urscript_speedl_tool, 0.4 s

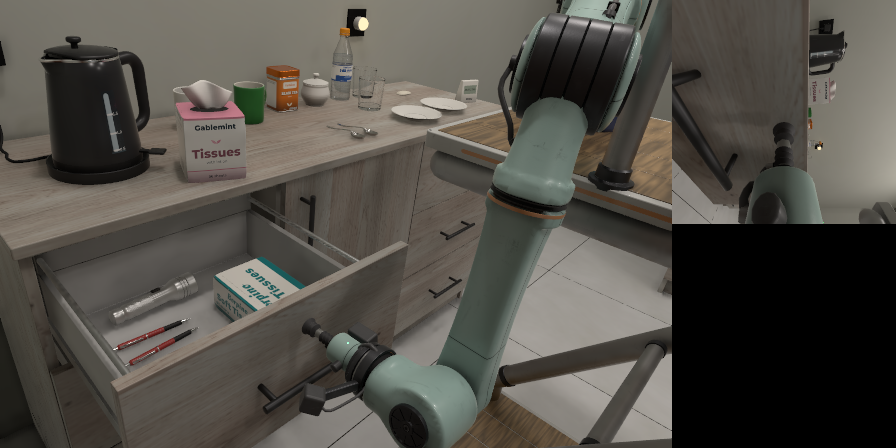R -6 432 514, -70 4 71, -13 -99 -7, 40. Camera 602, 3 47 88, 100 -7 0

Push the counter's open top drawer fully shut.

speedl(in_tool([-0.002, 0.001, 0.026, -0.02, 0.00, 0.01]), a=5)
rq_move(0)
